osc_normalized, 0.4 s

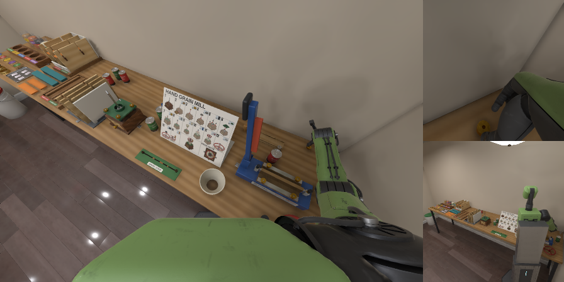R 523 -575 48, 23 2 -97, 7 -100 0, 23, tips 15 20 124, 15 73 125, 6 44 74, -10 40 66. Base. Head 0 58. Camera 118 0 734, 53 0 -85, 0 -100 0

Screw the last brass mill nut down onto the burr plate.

[0.022, 0.000, -0.172, 0.001, 0.003, 0.124, 0.52, 0.000, 0.000, 0.000, 0.000, 0.000, 0.000, 0.000, 0.000, 0.000, 0.000, 0.000, 0.000, 0.000, 0.000, 0.000, 0.000, 0.000]
